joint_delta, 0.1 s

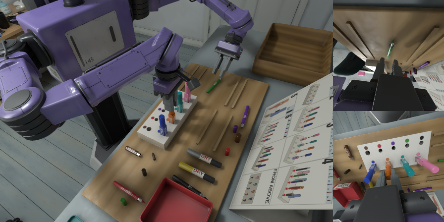R joints 92 18 96 96 -48 -118 -74, 453 9 133, 0 0 -100, -20 98 0, 17. L joints 83 85 87 105 -30 -82 124, 445 313 70, 2 -64 -77, 100 3 0, 24. Torso joints 656. Base. Camera 773 -312 610, -49 46 -74, 74 67 -7

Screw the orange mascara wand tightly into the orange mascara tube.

R560502430500509581812483 L499499499499498502498500 T502 B500500500
